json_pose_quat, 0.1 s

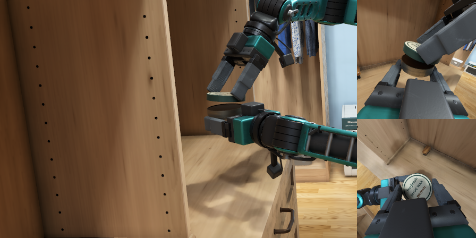R 542 198 210, 47 47 -74, 71 -71 0, 80. L 545 204 147, 71 -71 0, -71 -71 0, 74. Camera 290 1395 416, 28 -94 -21, -96 -27 -10
{"right": {"position": [0.542, 0.198, 0.210], "rotation": [0.137, -0.863, -0.357, -0.331], "gripper": 0.080}, "left": {"position": [0.545, 0.204, 0.147], "rotation": [0.269, 0.653, -0.272, 0.654], "gripper": 0.074}}

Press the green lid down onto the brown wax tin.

{"right": {"position": [0.541, 0.197, 0.202], "gripper": 0.060}, "left": {"gripper": 0.060}}
